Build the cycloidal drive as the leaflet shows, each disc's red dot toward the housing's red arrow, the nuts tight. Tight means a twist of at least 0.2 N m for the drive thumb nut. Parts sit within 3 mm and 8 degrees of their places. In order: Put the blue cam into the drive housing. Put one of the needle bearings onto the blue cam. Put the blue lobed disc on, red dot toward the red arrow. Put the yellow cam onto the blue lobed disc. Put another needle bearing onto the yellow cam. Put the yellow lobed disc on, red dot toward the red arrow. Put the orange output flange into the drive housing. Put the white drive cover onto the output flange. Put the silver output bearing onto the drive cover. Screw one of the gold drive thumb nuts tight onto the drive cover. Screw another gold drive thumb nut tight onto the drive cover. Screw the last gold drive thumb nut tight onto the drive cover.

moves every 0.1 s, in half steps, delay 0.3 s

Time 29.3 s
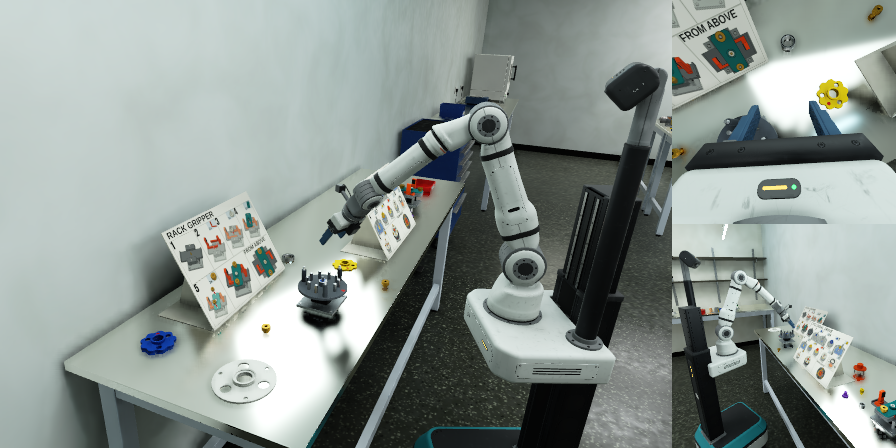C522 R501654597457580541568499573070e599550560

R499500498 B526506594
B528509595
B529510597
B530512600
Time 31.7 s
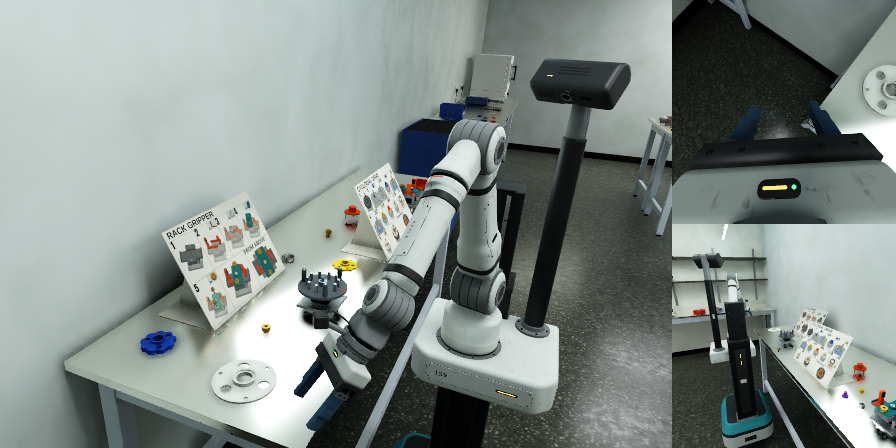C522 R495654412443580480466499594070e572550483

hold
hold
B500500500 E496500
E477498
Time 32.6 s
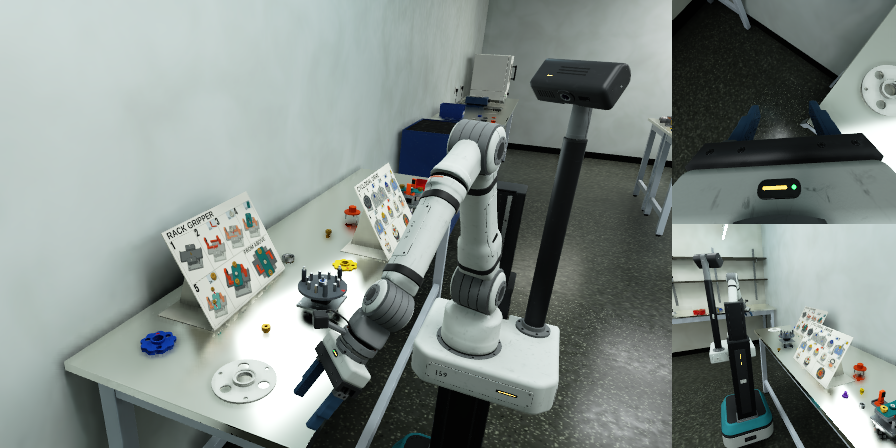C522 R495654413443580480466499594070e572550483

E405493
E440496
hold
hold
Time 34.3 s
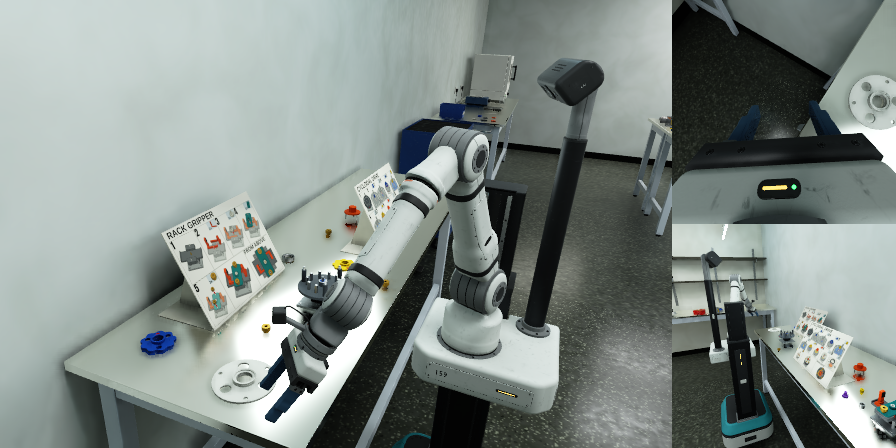C522 R475657420443581486475499597070e563553481

R399520569500514500500
R401520574500514502500
R406518576500512502500
R410520581500512502500
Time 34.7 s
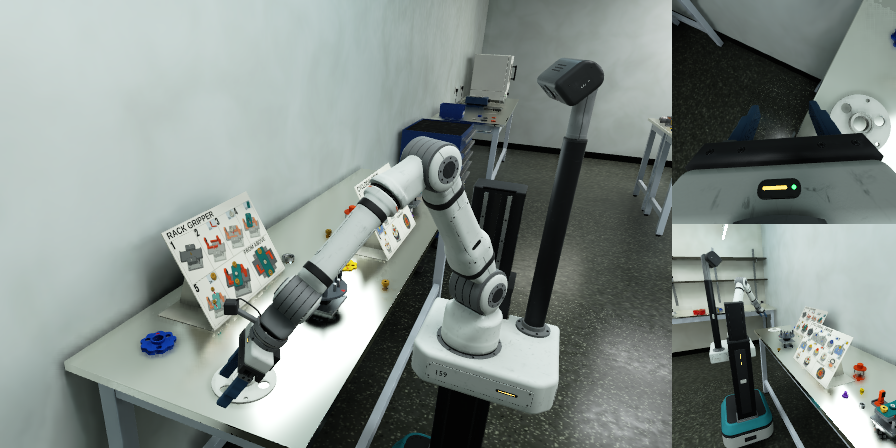C522 R452661433442581491485500599070e550559481

R413520585500514502500
R418522590500514502500
R422522594500512502500
R427522597500512502500
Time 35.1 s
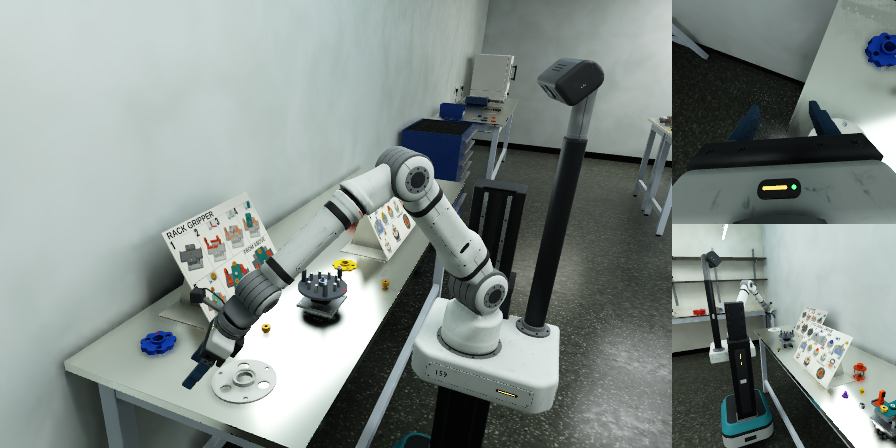C522 R433666449441581497494500600070e538565484

R431522599500512502500
R435524600500512502500
R440524603500512502500
R442522607500512502500
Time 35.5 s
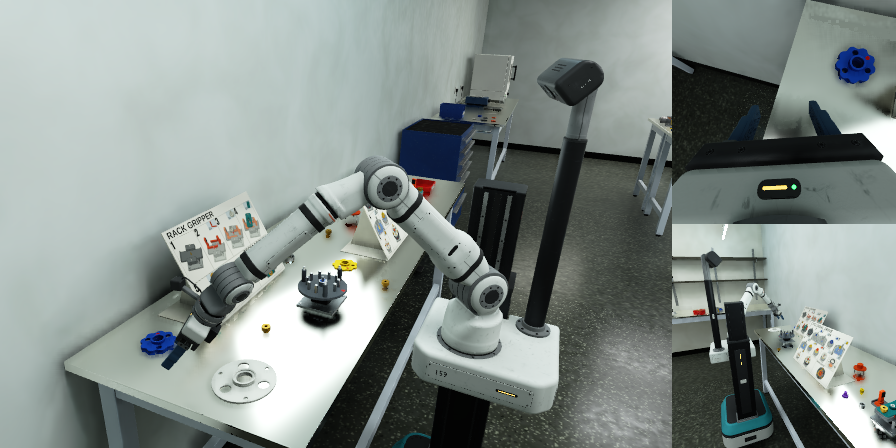C522 R417671469441580502504500600070e527572491

R448522608500512502500
R456522603500510502500
R464520592501508504500
R475514568500508502500
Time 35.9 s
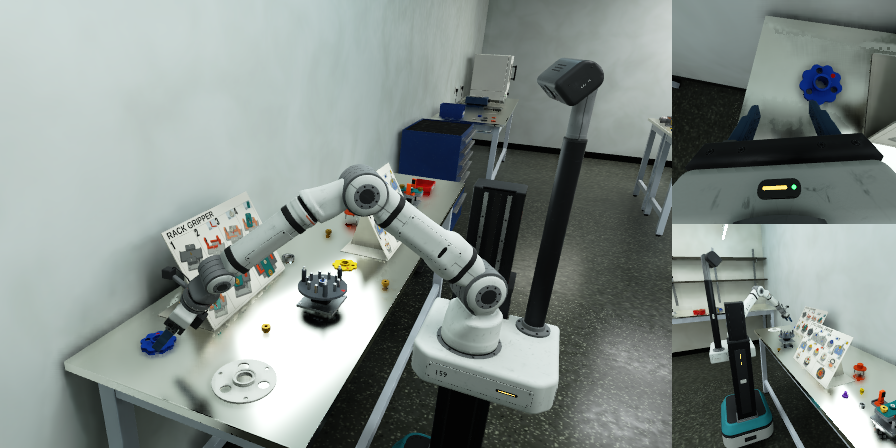C522 R404676492440580508512500599070e519580499

R484508545500506502500
R493502521
hold
hold
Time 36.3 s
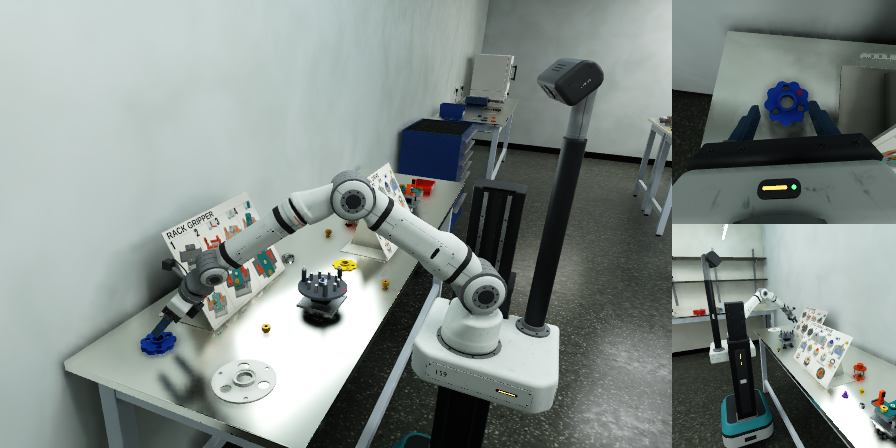C522 R397680509440579511518500598070e513585507

R500500498
hold
hold
hold
R500498498
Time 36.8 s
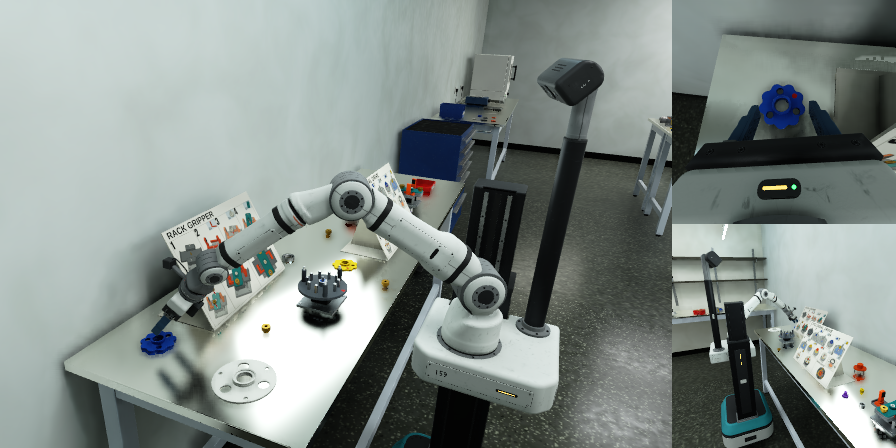C522 R397680511439579512519500598070e512586509

hold
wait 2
R490514499500500500493
R480528499500500500486
R472544500
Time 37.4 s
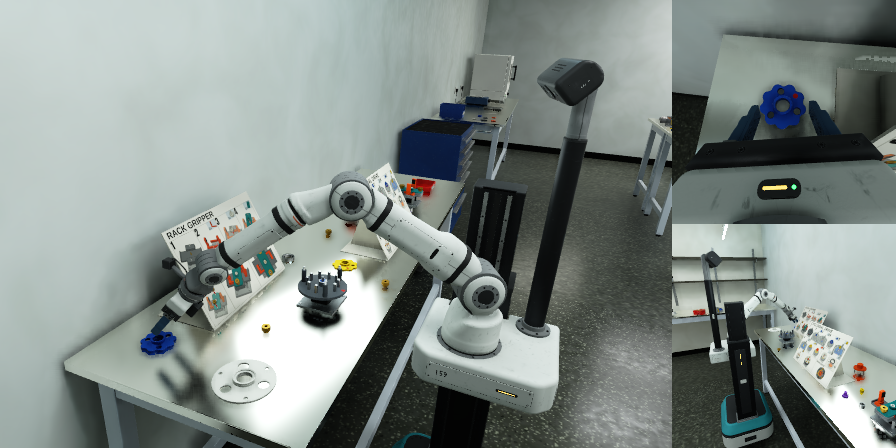C522 R397680510439579512519500598070e512586508

R474548500
R484540500
R494526499
R500510500
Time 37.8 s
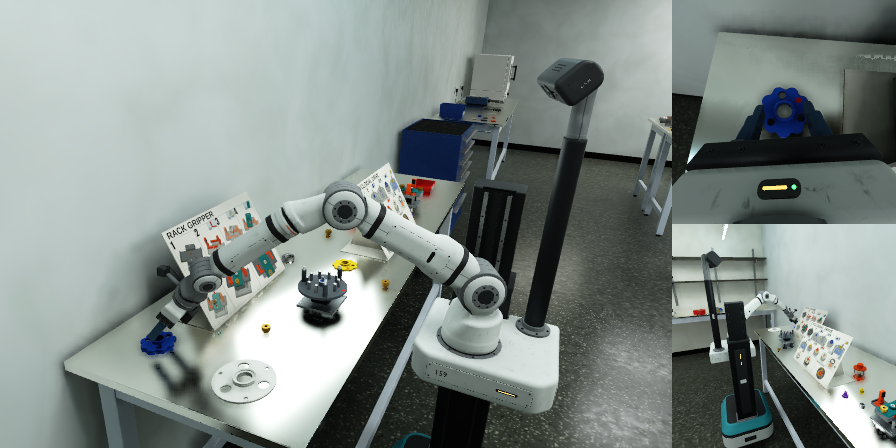C522 R393687510440579512519500598056e509592508

hold
R500502500500500498460
R500502500500500498460
R500502500500500500460
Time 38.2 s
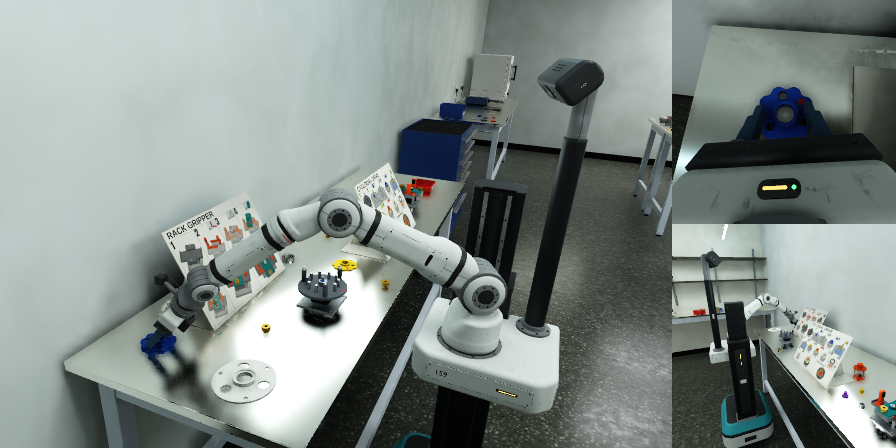C522 R391691510439579512519500598056e506597508

R500502500500500500460
R500502500500500500460
R500502500502500500463
hold
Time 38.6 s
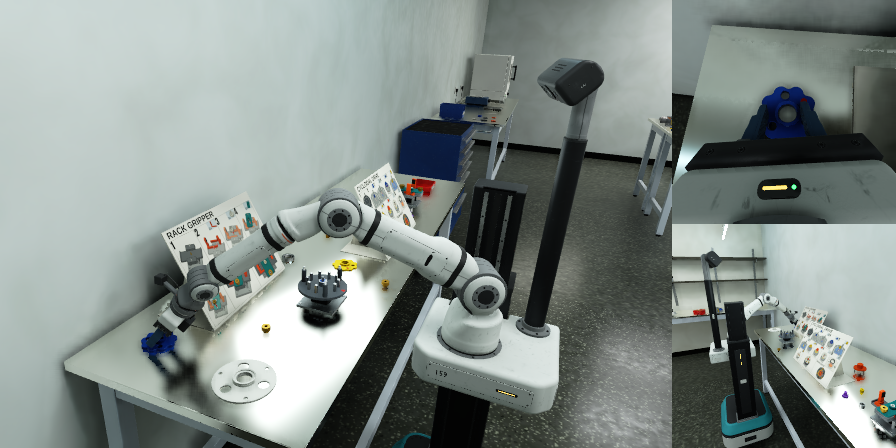C522 R391691510439579511519500598041e506597508

hold
hold
hold
R500494500
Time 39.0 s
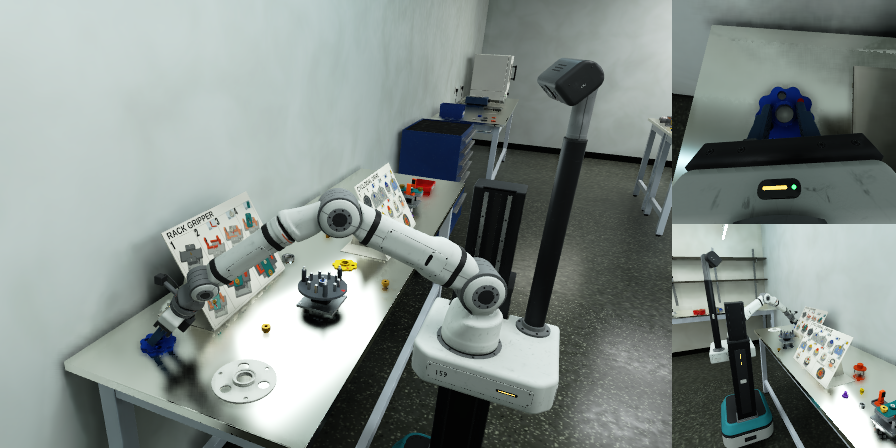C522 R391691510439579511519500598035e506597508

R500484500
R498462500
R502440502
R514422502
R531412502
R557414502
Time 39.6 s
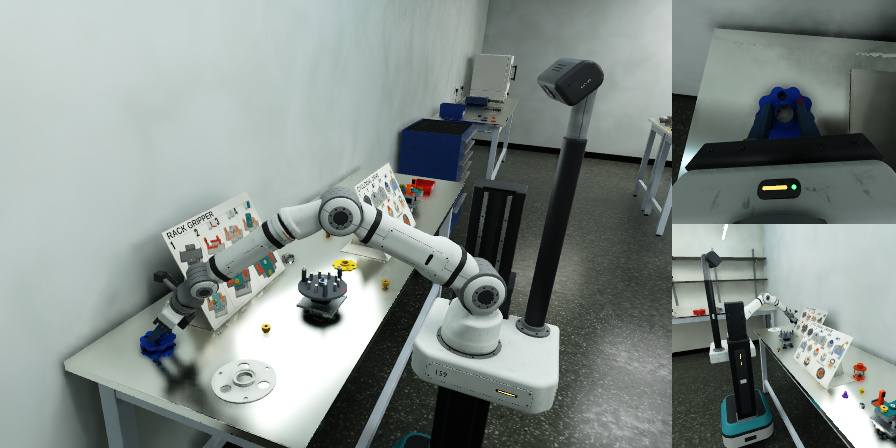C522 R391688510440579512519500598035e507595508

R579420503
R600430504
R610440505
R609454503
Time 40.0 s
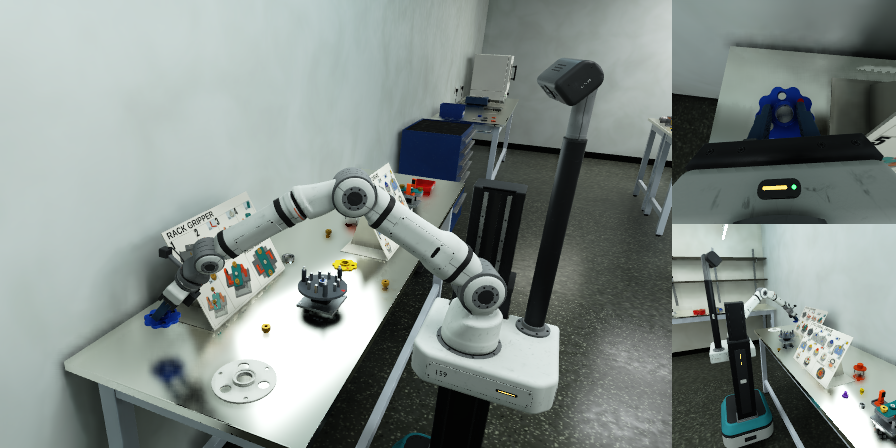C522 R397671511439579512519500598035e516582509

R599464502
R575478502
R549488501
R522496501
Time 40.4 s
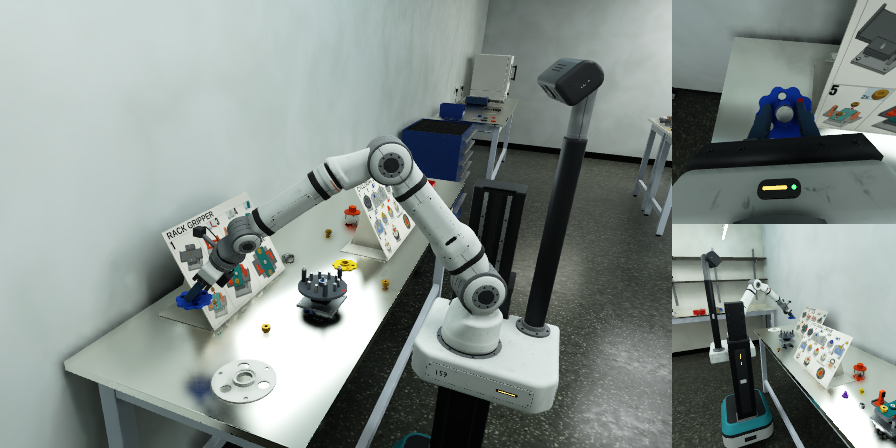C522 R419657511439578512519500598035e535563509

hold
R500500500
R500500500
hold
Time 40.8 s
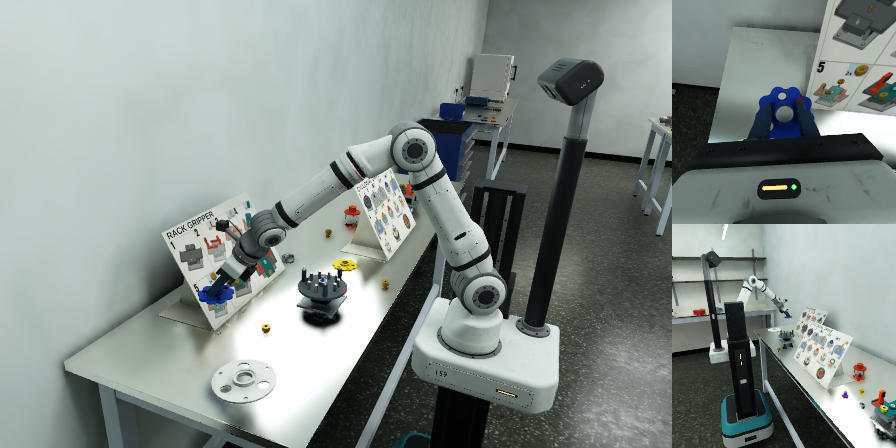C522 R431654511440579512519500598035e544557510

B503500501
B509500501
B515500502
B520500503
B526500504
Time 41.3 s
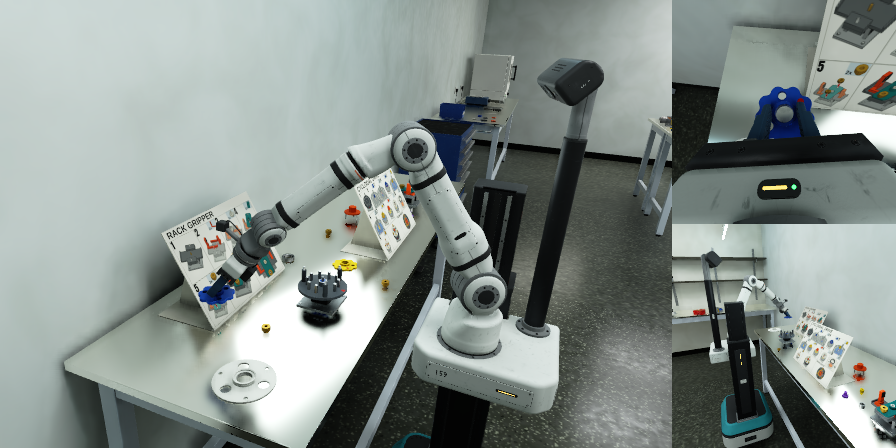C522 R431654511440579512519500598035e544556509

B532500505
B537500506
B541500507
B545500508
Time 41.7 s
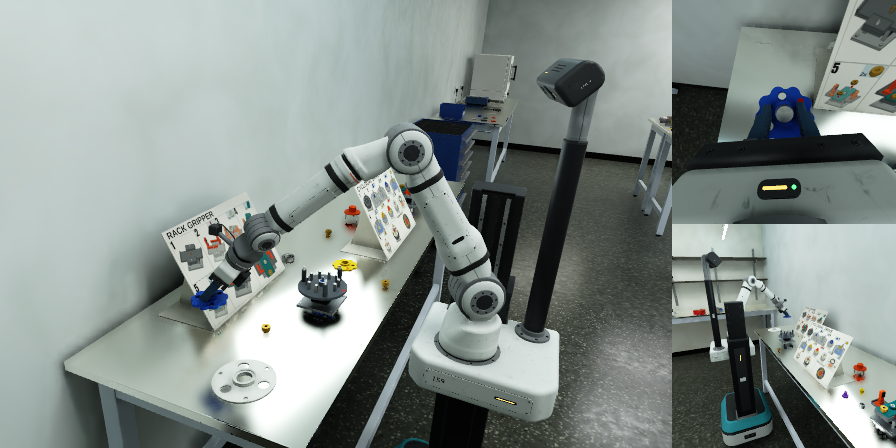C522 R428654503440579512519500598035e541556502

B549501509
B551501510
B553501509
B555501509
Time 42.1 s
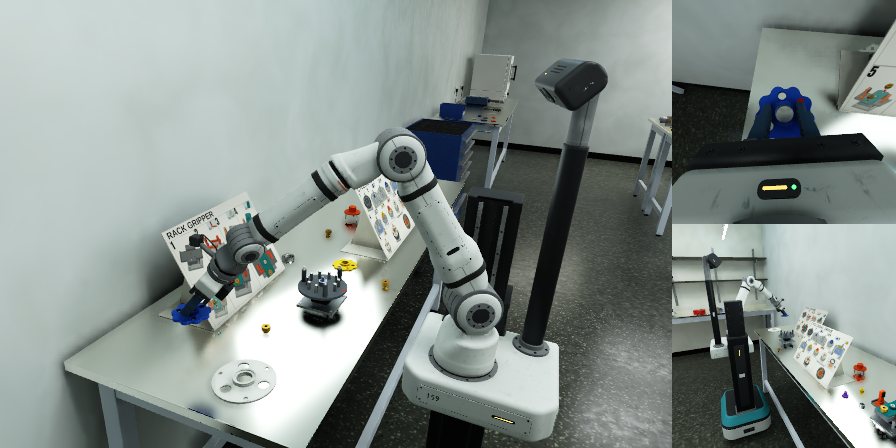C522 R421654486439579511518500598035e534556485

B556501508
B555501508
B554501507
B553501507
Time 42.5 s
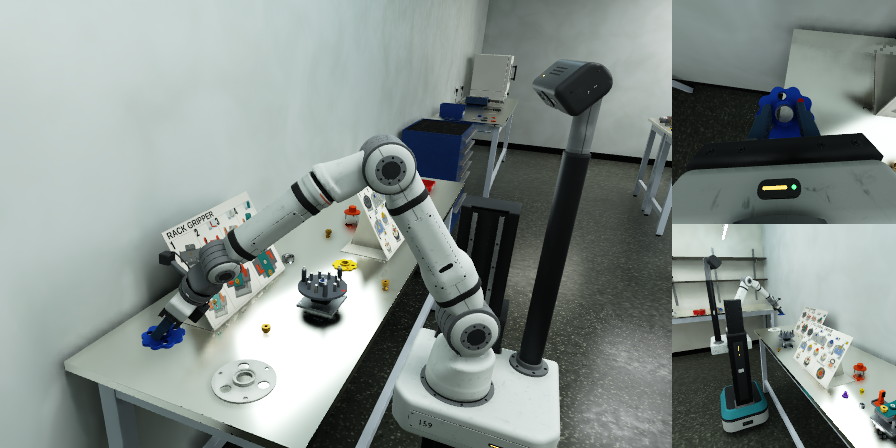C522 R413654462439579510516500599035e526557463

B551502506
B548502505
B544502503
B540502500
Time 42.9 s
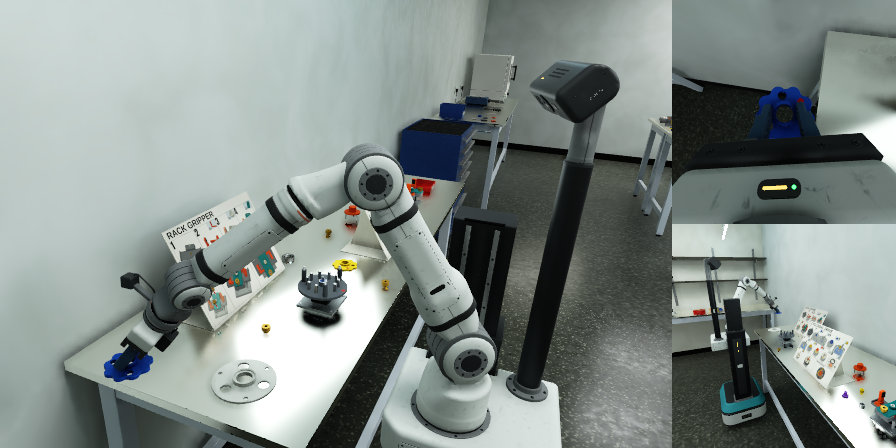C522 R405654437439579509514500599035e518556441

B535502499
B530502498
B524502497
B519502496
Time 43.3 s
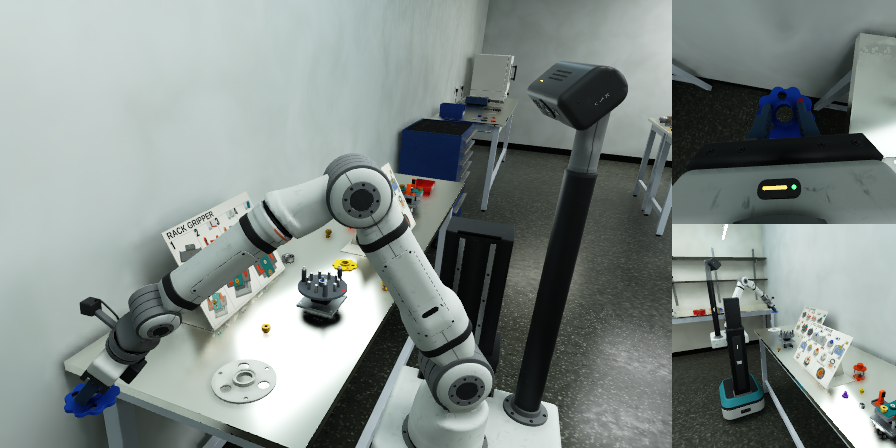C522 R398654415439579508512500599035e511557422

B513502496
hold
hold
hold
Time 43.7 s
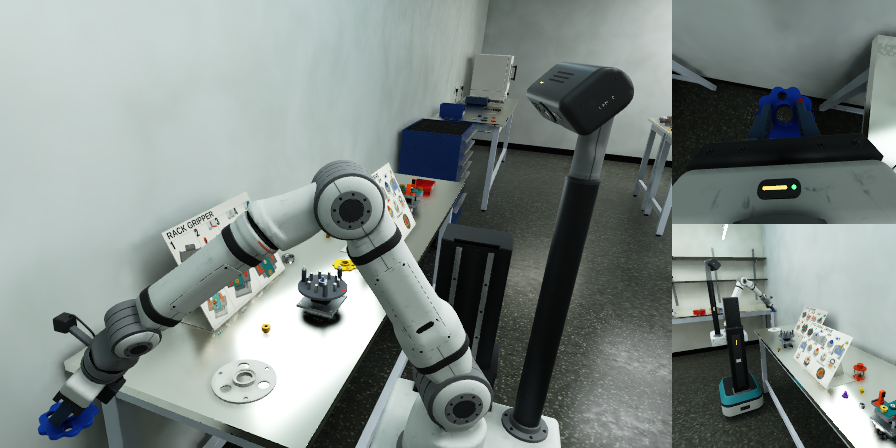C522 R395654404439579507511500599035e508557412

hold
R497500516500506500500 B500500500
R496500538500512498500
R492504571498520496500
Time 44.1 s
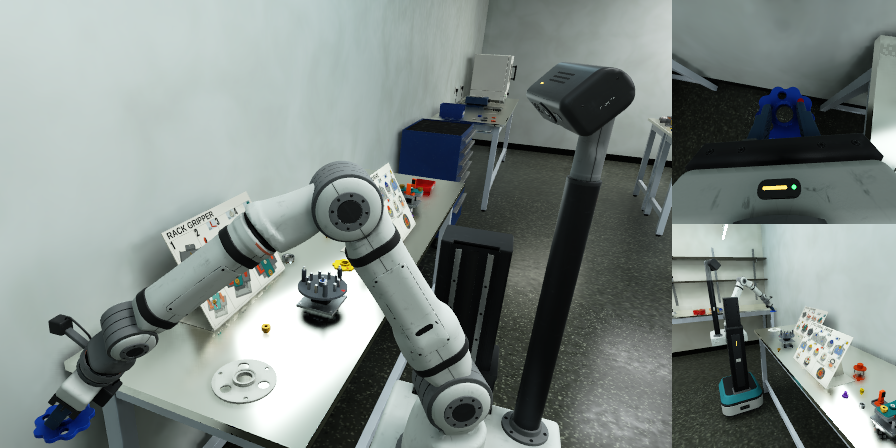C522 R394654403439579507511500599035e507556410

R492506597498528496500
R496506619498536496500
R500504630498542494500
R505504636498544494500
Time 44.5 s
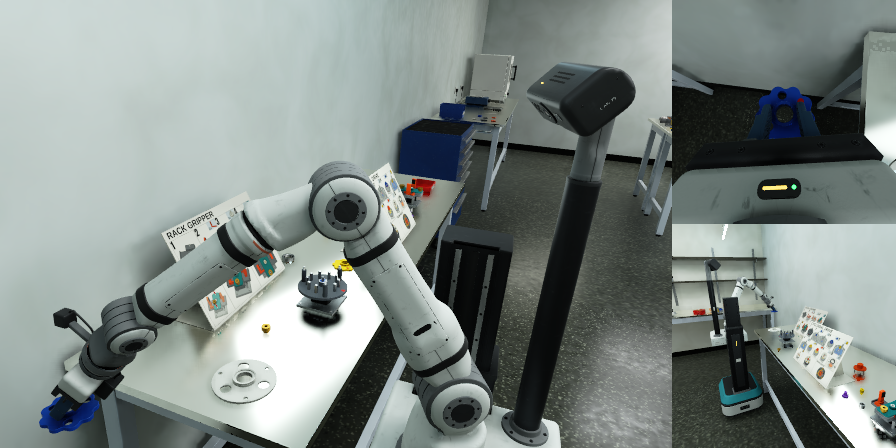C522 R394654411441580512520500598035e506557412

R511502636500542496500
R519502635500542496500
R525502633500544496500
R531504632500544496500
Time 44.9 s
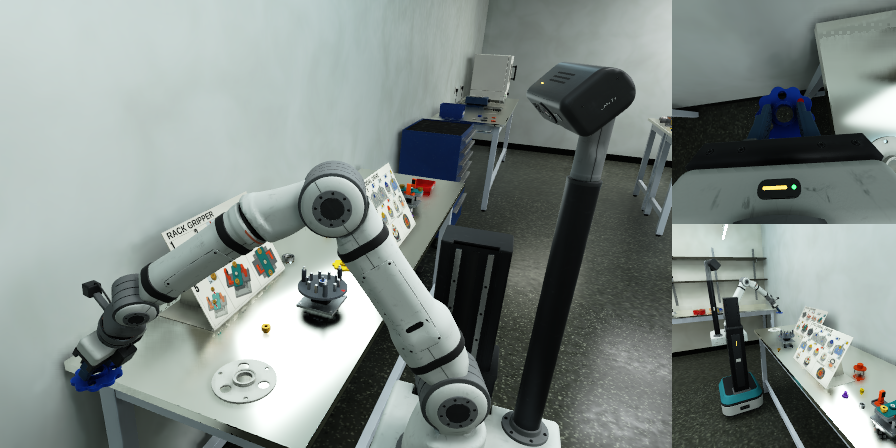C522 R394656437449582525547501588035e503559420

R534502630500544498500
R542500630500544498500
R548500627500542498500
R554500623500542498500
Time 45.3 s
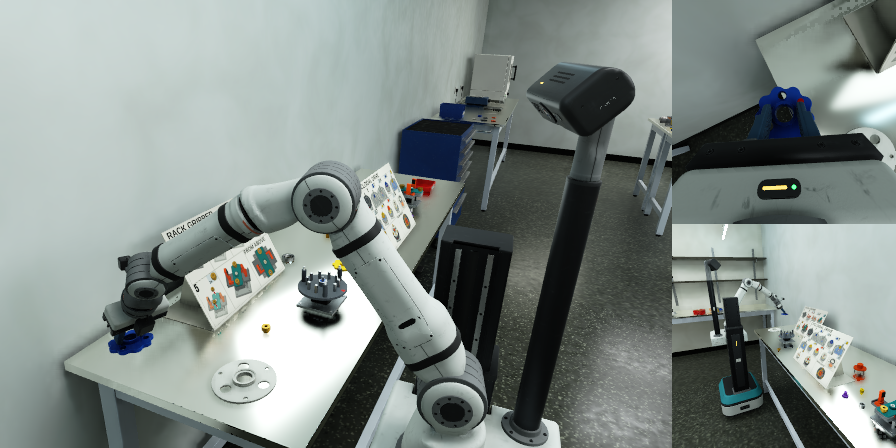C522 R399656466462584539572500570035e501561428

R558500621500544498500
R564498618502544498500
R570498616502544498500
R575498611502544500500
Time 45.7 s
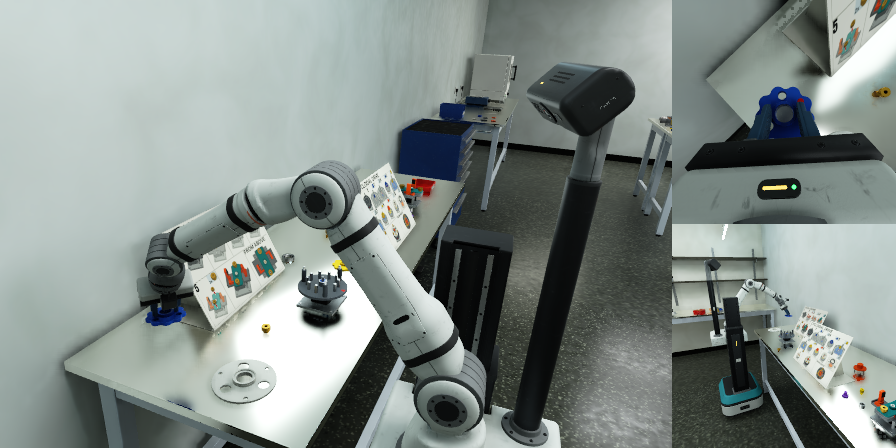C522 R409657493477585548590500544035e500563438

R579498607502544500500
R585496603502544498500
R591496600502544498500
R594496596504544498500
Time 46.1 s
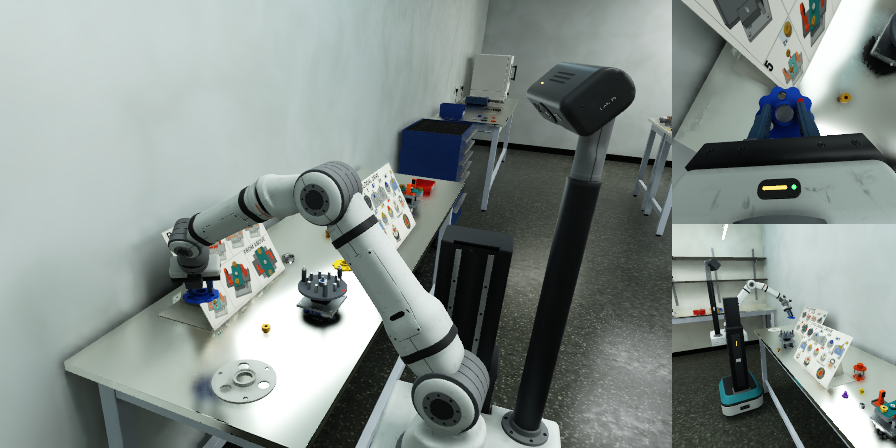C522 R424657517494585553599499513035e501565447

R596496592504544498500
R600494586506544498500
R605496581506544498500
R609494575506546500500
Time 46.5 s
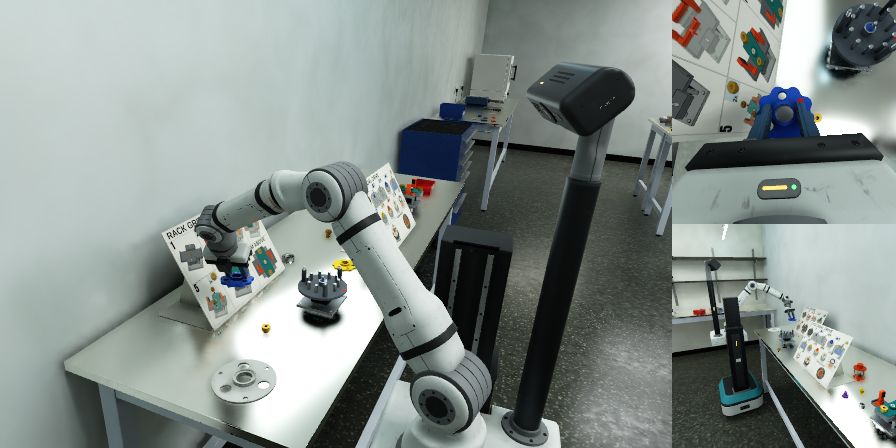C522 R443656539512584552598498480035e504568457

R613492571506546500500
R616492565506544498500
R616496561506544496500
R606504551506540496500
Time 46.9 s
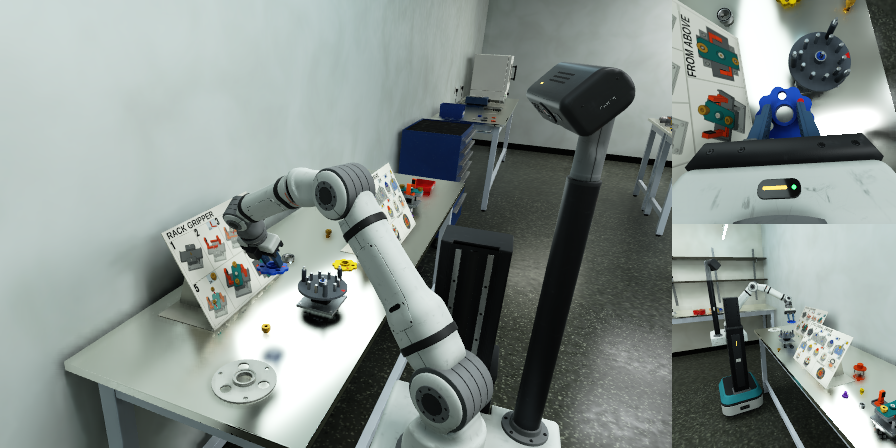C522 R465655556530582548586498450035e509570467

R591514540504534498500
R566530524504524498500
R539542514504514498500
R514542505502506498500
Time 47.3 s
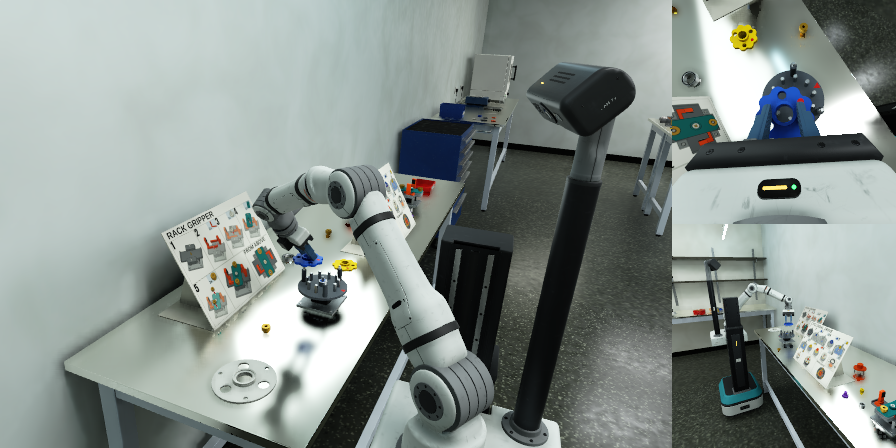C522 R490655569545580539566499425035e514574476

R504530502500502500500
R502516498
R500506498
hold
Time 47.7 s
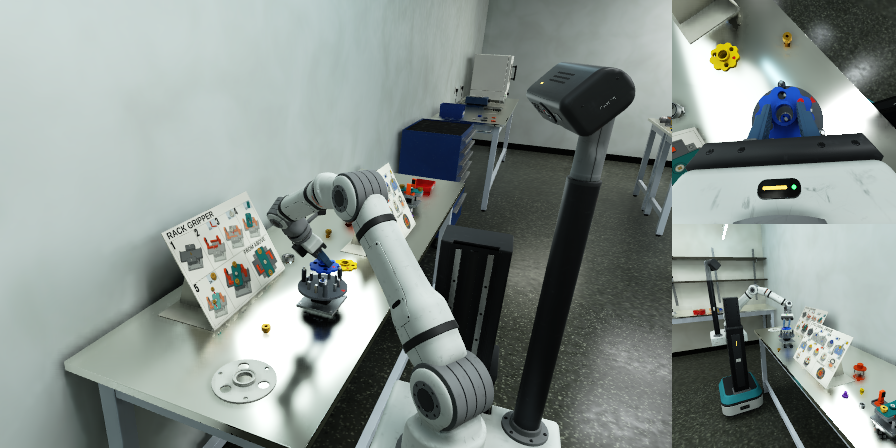C522 R499662572551578535556500417035e516577481

hold
hold
hold
R500498500
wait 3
R496512500
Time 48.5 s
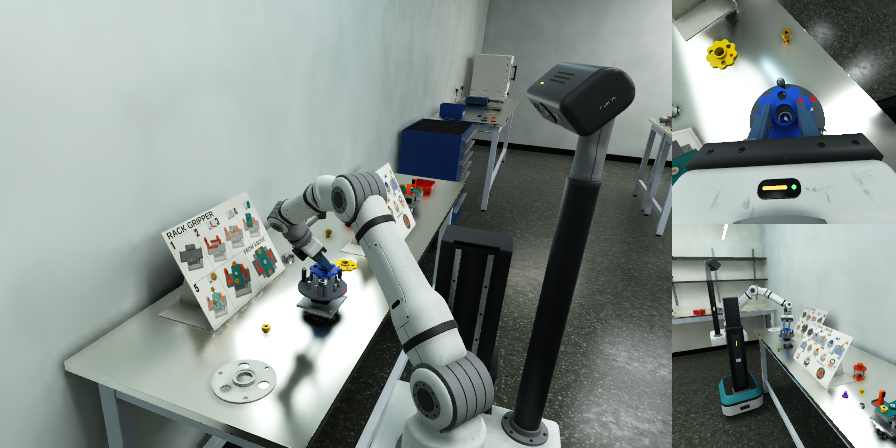C522 R499664572551579535556500417035e516578482

R494524500500502500500
R496528500
R498522500
R500520498
R500518500
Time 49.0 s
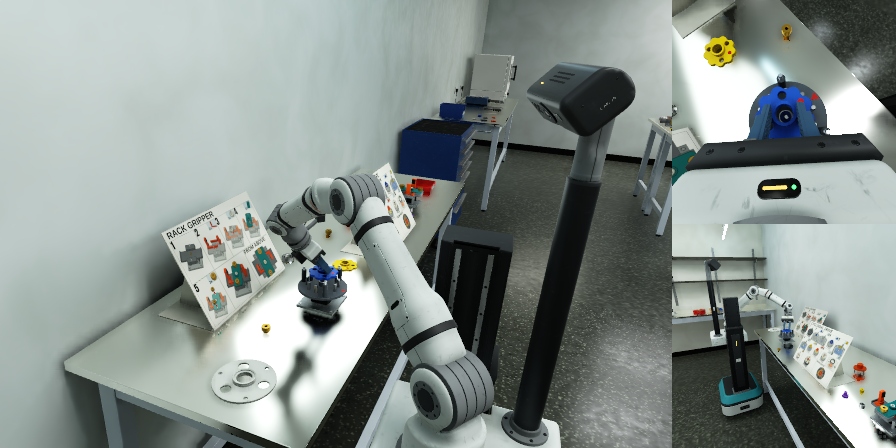C522 R499668572551579534555500417035e515579483

R500510500
hold
hold
hold
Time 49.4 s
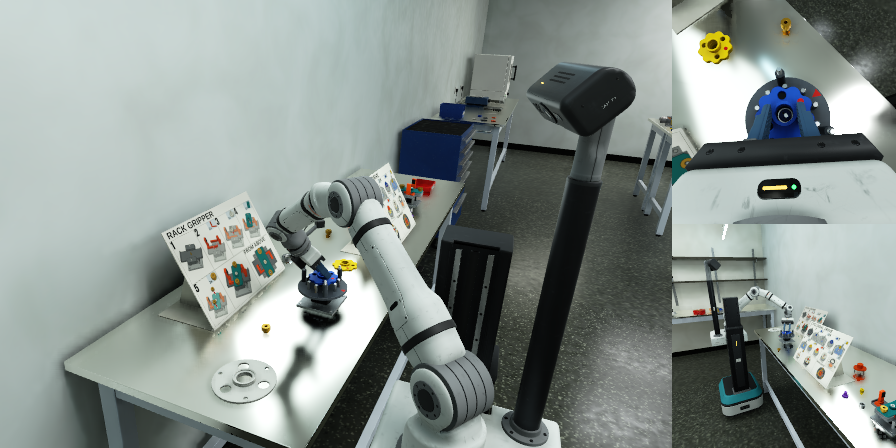C522 R499672572551579534555500417035e514581484

R498510500
R498520500
R498526500
R500522500
R500514500
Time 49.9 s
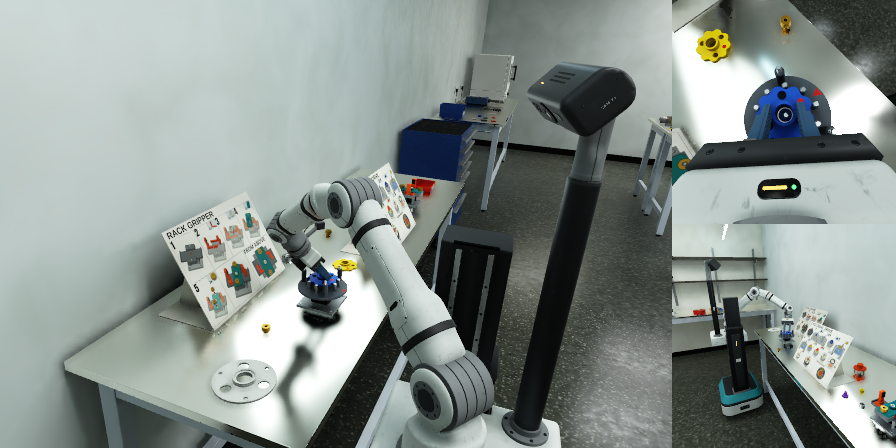C522 R499673572551579534555500416035e514582484

hold
hold
R500500500
R500500502500500500514
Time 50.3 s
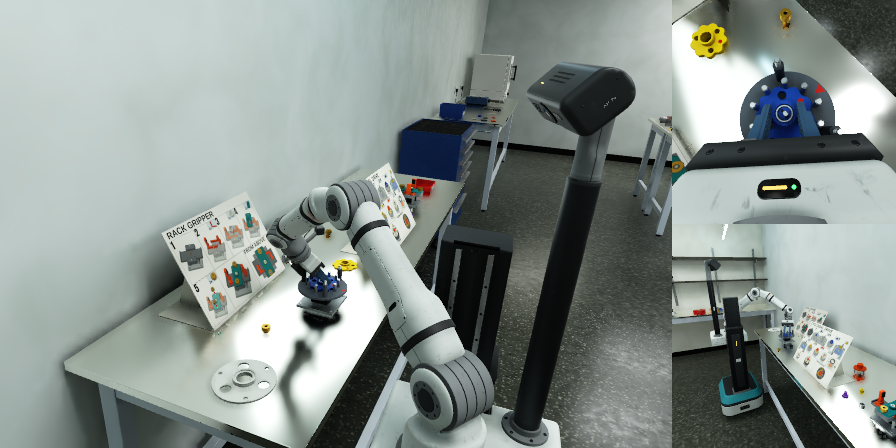C522 R499677572552579534555500417035e513584485

hold
hold
R500498500
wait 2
R500500500
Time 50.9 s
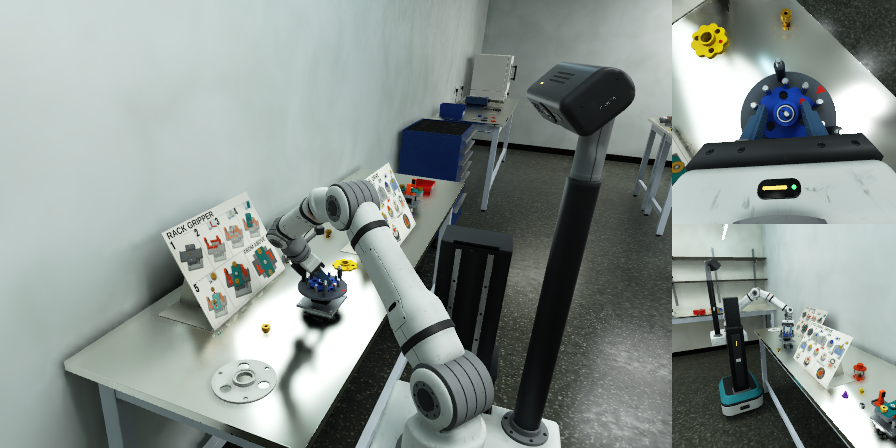C522 R499677573552579534555500417049e513584485

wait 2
R500492500
R500482500
R498462500
R496444500500498500500
R491428509500494502500
R479420519498486504500
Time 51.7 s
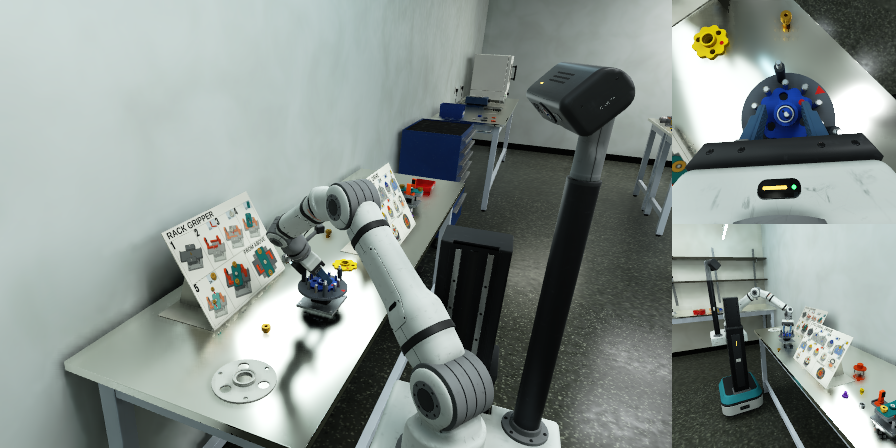C522 R499675572552579534555500417049e513583485

R460418539498474506500
R443420556498460506500
R430420567500450506500
R425418573504446506500
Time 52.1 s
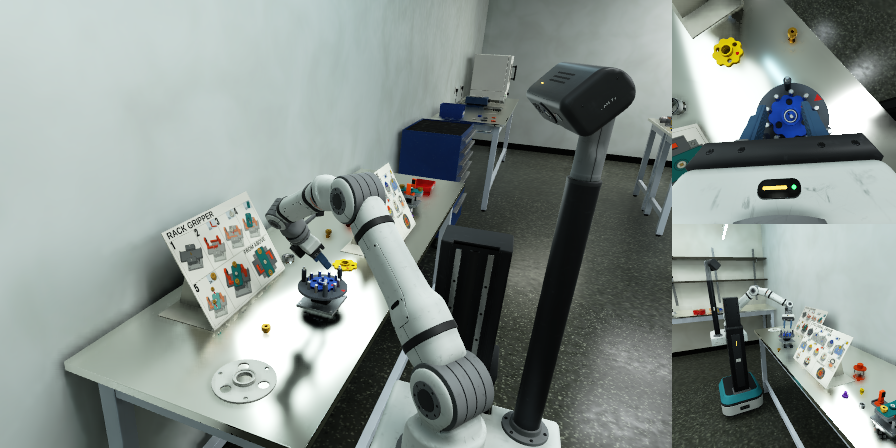C522 R496661575548580536559500420049e515578482

R424410571510444503500
R428406565514444501500
R437406554516448499500
R447414545516454497500
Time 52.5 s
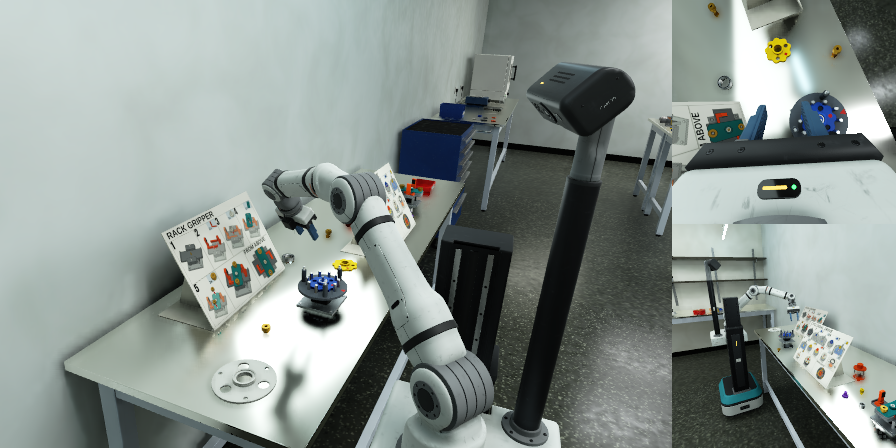C522 R483644588530581550583504444049e515579482

R462434532514466497500
R475456520510480497500
R489476509506490500500
hold
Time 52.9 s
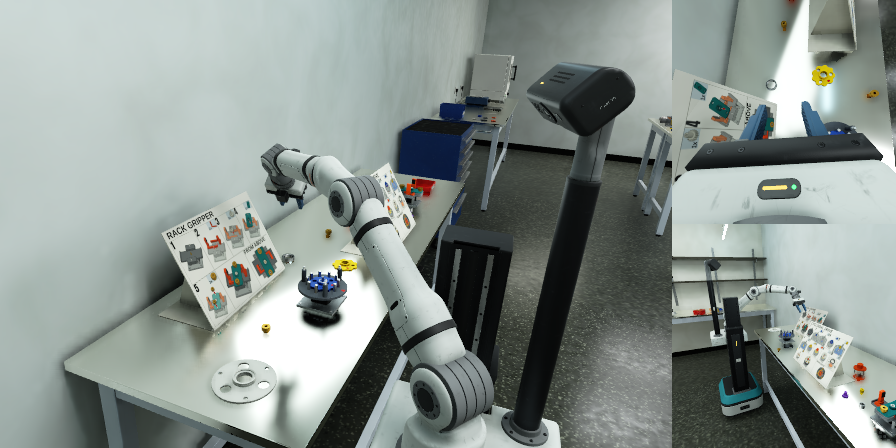C522 R469624600509575565597507479049e515581484

hold
R500500500
hold
B497500499
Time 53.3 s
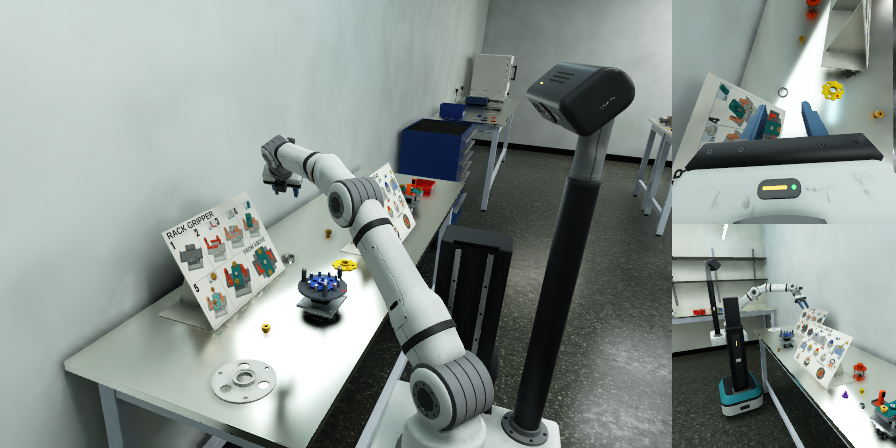C522 R466618603503572569599507489049e515582485

B490500498
B483500496
B478500493
B472500489
